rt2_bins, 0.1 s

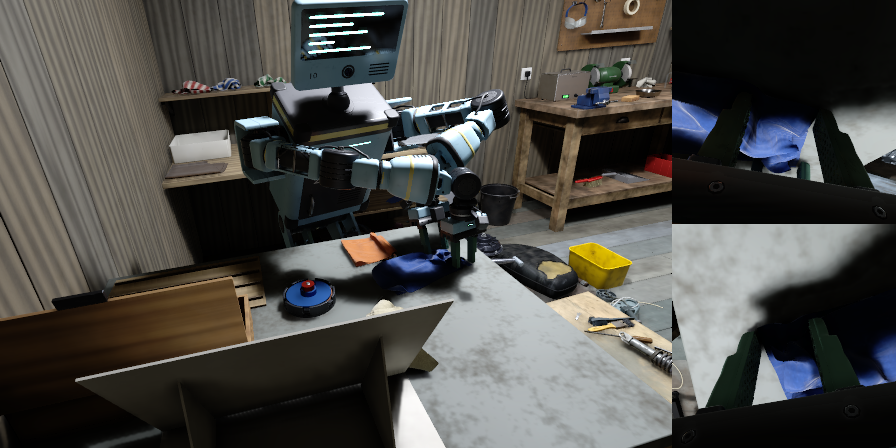R 581 116 15, 10 0 -99, 0 -100 0, 40. L 489 101 16, 36 -1 -93, 1 100 -1, 50. Base. Camera 1261 -553 558, -83 38 -42, 44 89 -7

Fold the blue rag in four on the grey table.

0 128 128 134 128 128 128 163 128 128 134 128 128 128 140 128 128 128
